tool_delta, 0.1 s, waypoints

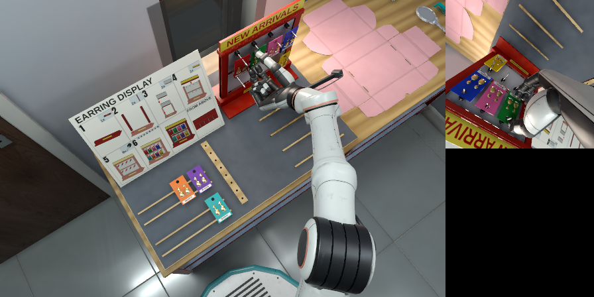R 111 860 611, -59 -1 81, -1 100 0, 64, tips 20 23 177, 34 106 178, 9 110 178, -15 60 79, -31 59 72. Base. Camera 1096, 0 93 36, 100 0 0

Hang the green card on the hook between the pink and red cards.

R500500500499501501485t501501500i500504500m500501499r500498509l501497508 B500500500
